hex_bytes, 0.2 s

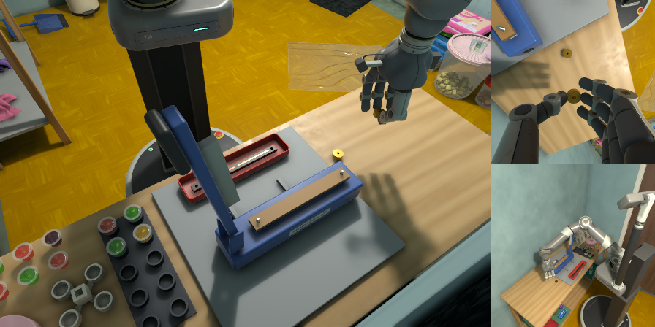R 317 532 560, 0 100 5, -6 -5 100, 22, tips 0 -22 175, 30 18 177, 0 24 178, -30 19 177. Base. Camera 686, 0 80 60, 100 0 0

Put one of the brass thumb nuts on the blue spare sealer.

9766157D57FC7F7849F36800800800800800800800800800800800800800800800
